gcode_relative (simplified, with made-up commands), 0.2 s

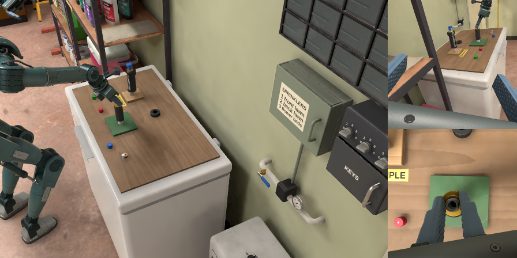R 336 -533 136, 47 -8 -88, -15 -99 0, 19. L 437 230 278, 7 -99 -7, -91 -4 -41, 110. Base. Camera -461 -1615 1142, 57 48 -66, 65 -76 1

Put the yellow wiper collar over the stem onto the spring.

T1 G91 G1 X1.0 Y-0.1 Z-8.1 A0.2 B0.6 C-0.1 S0.2
